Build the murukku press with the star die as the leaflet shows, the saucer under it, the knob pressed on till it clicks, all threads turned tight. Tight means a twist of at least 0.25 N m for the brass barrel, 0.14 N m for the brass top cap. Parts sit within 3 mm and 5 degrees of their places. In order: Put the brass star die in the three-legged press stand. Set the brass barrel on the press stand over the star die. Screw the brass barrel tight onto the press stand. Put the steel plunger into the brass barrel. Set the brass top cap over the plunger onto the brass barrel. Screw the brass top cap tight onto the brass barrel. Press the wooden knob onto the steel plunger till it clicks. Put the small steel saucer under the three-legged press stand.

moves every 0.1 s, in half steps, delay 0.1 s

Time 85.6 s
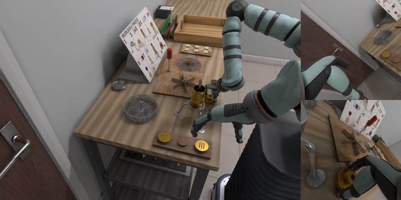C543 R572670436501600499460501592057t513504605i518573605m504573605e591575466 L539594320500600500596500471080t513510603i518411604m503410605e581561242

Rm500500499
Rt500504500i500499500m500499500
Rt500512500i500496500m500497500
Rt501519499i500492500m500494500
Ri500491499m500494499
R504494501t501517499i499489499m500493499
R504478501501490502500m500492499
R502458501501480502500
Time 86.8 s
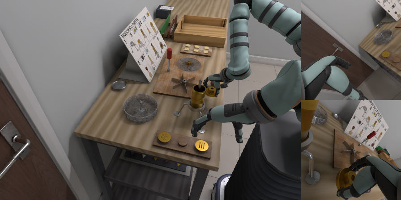C543 R571656435500600500439500579053t513505605i517571605m503572605e597564468 L539594320500600500596500471080t513510603i518411604m503410605e581561242

R479432494500462500500
R474434490500464500500
R468436488500464500500
R464436487500462500500
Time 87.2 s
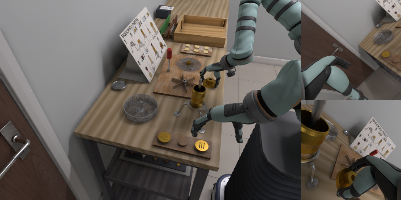C543 R565641433500600500419500559053t513505605i517571605m503572605e609553472 L539594321500600500596500471080t513510603i518411604m503410605e581561242

R458438486500462500500t500517499
R455440484499464502500
R453442484499464502500
R455442482500464500500
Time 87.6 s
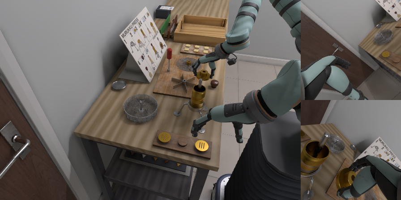C543 R555629430500600500406500533053t513505605i517571605m503572605e617547473 L539594320500600500596500471080t513510603i518411604m503410605e581561242

R460444480500464500500
R468446476499462502500
R479450465499462502500
R490456455500464500500
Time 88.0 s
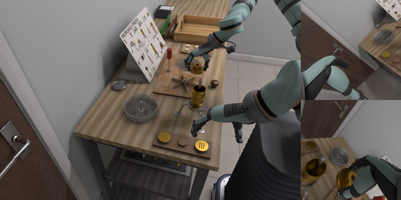C543 R547617425500600500400500505053t513505605i517571605m503572605e619544473 L539594320500600500596500471080t513510603i518411604m503410605e581561242

R501462446500464500500
R511468441500462500500t499517499m501493499
R515476442500462500500
R516488446499464502500
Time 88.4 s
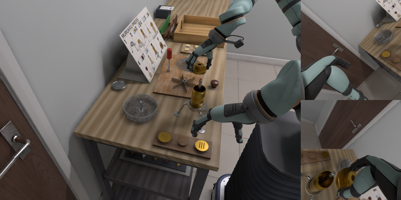C543 R547610412500600500403500476053t512505605i517571605m503572605e618541470 L539594320500600500596500471080t513510603i518411604m503410605e581561242

R512506466499472502500
R506520487500480500500
R505514497498488499500
R504502501498496499500
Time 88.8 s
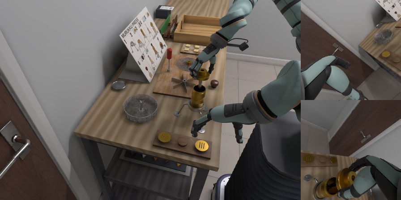C543 R549612406499600501409500458053t512505605i517571605m504572605e615542469 L539594320500600500596500471080t513510603i518411604m503410605e581561242

hold
hold
hold
R502500499t502518499m500493499
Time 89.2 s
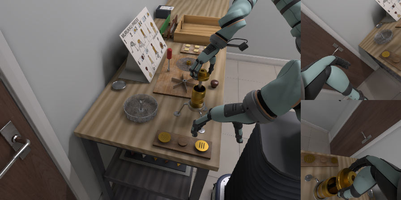C543 R549612406500600500410500457053t512505605i517571605m504572605e615543470 L539594320500600500596500471080t513510603i518411604m503410605e581561242

R502504499501500498500
R502506501
R502506501
R504506501
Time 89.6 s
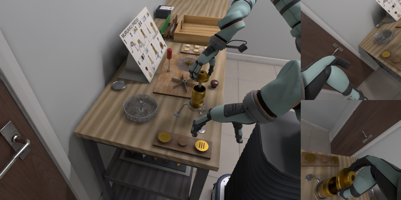C543 R549614406501600500410501457053t513505605i517571605m503572605e614544469 L538594320500600500596500471080t513510603i518411604m503410605e581561242

R504508501
R502508501
R502506499
R504506499
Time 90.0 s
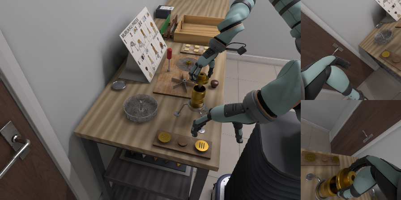C543 R549616406501600500410501457053t513505605i517571605m503572605e613545470 L539594320500600500596500471080t513510603i518411604m503410605e581561242

R504508501
R502506501
R502506501
R504508501e495500496
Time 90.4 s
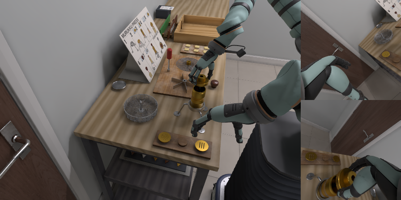C543 R549619406500600500410500457053t513505605i517571605m503572605e612545470 L539594320500600500596500471080t513510603i518411604m503410605e581561242

R504508501
R502506499
R502506499
R502506501
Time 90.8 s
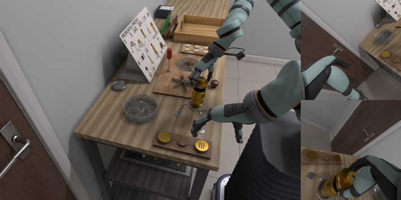C543 R549621406501600500410501457053t513505605i517571605m503572605e611546469 L539594320500600500596500471080t513510603i518411604m503410605e581561242

R502506501
R502506501
R504506501
R504506501
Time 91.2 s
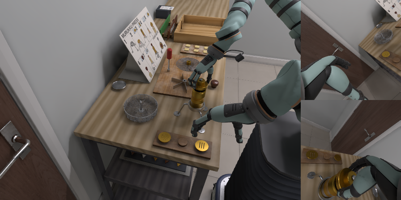C543 R549623406500600500410501457053t513505605i517571605m503572605e610547469 L539594320500600500596500471080t513510603i518411604m503410605e581561242

R502508501
R502508501
R504506501
R504506499
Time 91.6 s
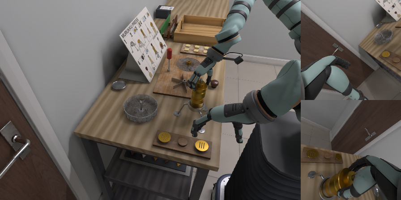C543 R549626406501600500410501457053t513505605i517571605m503572605e609548470 L539594320500600500596500471080t513510603i518411604m503410605e581561242

R502506499t500517499i500490500
R502506501
R502508501
R502496501
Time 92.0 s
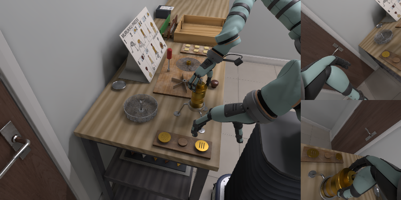C543 R549627406500600500410500457053t513505605i518571606m503572605e608549470 L539594320500600500596500471080t513510603i518411604m503410605e581561242

R502494501
hold
hold
hold
hold
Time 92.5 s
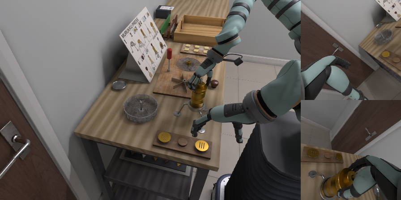C543 R549627406500600500410501457053t513505605i518570606m503572605e608549470 L539594320500600500596500471080t513510603i518411604m503410605e581561242

R502498501500522500500t500519498
R501498502500550500500
R499498502500576500500
R499498502502596501500
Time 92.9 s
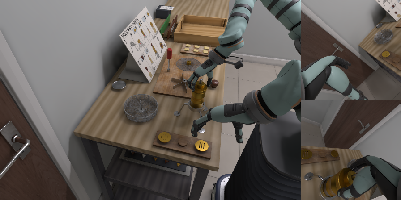C543 R549627406501600500402501482053t513506605i518571606m504572605e607549468 L539594320500600500596500472080t513510603i518411604m503410605e581561242

R499496502501606502500
R501498504499608502500
R501498504500608500500
R503498505502608499500
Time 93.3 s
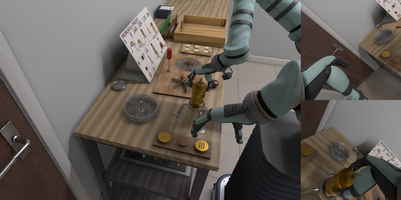C543 R548627407500600499419500558053t512506605i518571606m504572605e596546454 L538594320500600500596500472080t513510603i518411604m503410605e581561242

R503498505502606501500
R505498506502606501500
R507498506500606500500
R505498504500606500500t502518499i499489499m500492499
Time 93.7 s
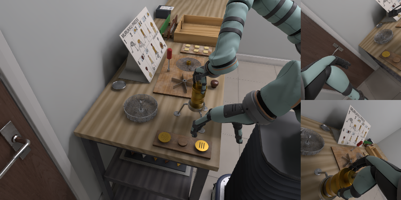C543 R548627407500600500488500599053t512506605i518571606m504572605e587547439 L538594320500600500596500471080t513510603i518411604m503410605e581561242

R505498504500606500500
R508498502500604500500
R508498500500604500500
R506498500500606500500
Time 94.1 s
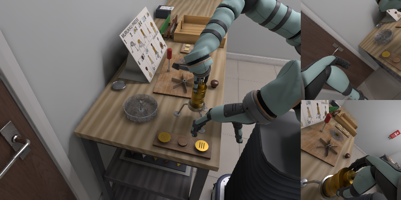C543 R548627408500600500565500576053t515506605i518571606m503572605e582554435 L538594320500600500596500471080t513510603i518411604m503410605e581561242

R506498500500606500500t498518498
R506498500500606500500
R504498499499606502500
R504498499499606502500
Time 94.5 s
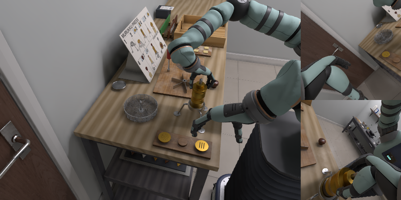C543 R549627408500600501600500504053t515506605i518571606m503572605e580564444 L538594321500600500596500471080t513510603i518411604m503410605e581561242

R504498499499606502500t496518498
R503498497500606500500
R503498497500606500500
R501498496500608500500
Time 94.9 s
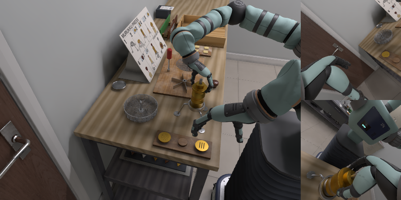C543 R549627407500600501572501430053t514505605i518571606m503572605e587575461 L539594321500600500596500471080t513510603i518411604m503410605e581561242

R501498496500608500500
R499498498499604502500
R499496498498584501500
R499498498498560499500t499514499i499492499m501495499
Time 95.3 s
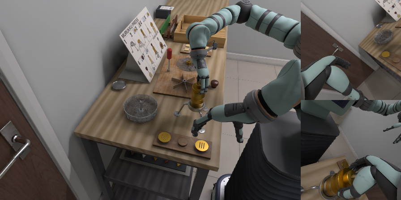C543 R549627407500600501501501400053t513505605i518571606m503572605e600579475 L539594321500600500596500471080t513510603i518411604m503410605e581561242

R498498499500534500500t500505500i500497500m500498500
R498498499500508500500t501500500i500501500m500501500
R500498500500478500500t500499500i500502500m500501500
R502498501500452500500t499499500i500502500m500502500
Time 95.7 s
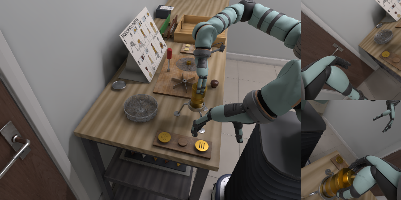C543 R549627407500600500483500402056t514503604i519572606m504572605e605579479 L539594320500600500596500471080t513510603i518411604m503410605e581561242

R502498501502424501500t499498500i500503500m500503500
R501498502502402501500t499495500i500506500m500506500
R502498501500392500500i499507500m500507500
R504498501500392500500m500505500
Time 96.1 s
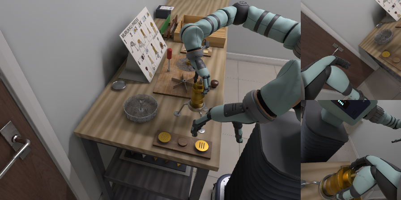C543 R549628407500600500543500410065t513500604i519577606m504577605e596579472 L538594321500600500596500471080t513510603i518411604m503410605e581561242

R504496501502392501500
R502496501502392501500
R502496501502392499500
R501496502502394501500
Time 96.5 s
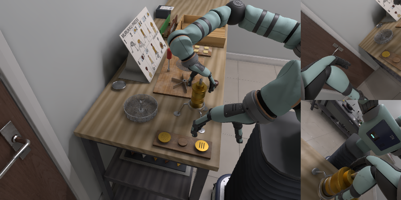C543 R549628407500600499596500471071t513497604i518581606m504581605e584573456 L539594320500600500596500472080t513510603i518411604m503410605e581561242

R501496502502392501500
R501496502504392501500
R501496502504392501500
R501496502502392501500
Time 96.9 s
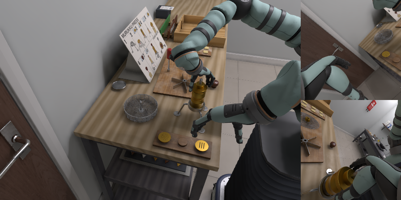C543 R548628407500600500586500550071t513497604i518581606m504581605e580562440 L538594320500600500596500471080t513510603i518411604m503410605e581561242

R501496502500392500500
R501496502500394500500
R499498502499394502500
R500498500499394502500t500501500
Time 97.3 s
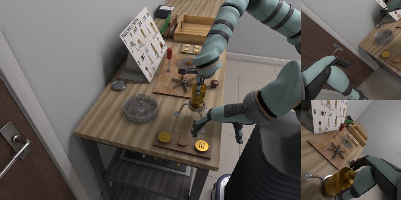C543 R548628407500600500521500598071t513497604i518581606m504581605e583551435 L539594320500600500596500471080t513510603i518411604m503410605e581561242

R502496499500394500500
R502496499500396500500
R502496499498396499500
R504496499498396499500
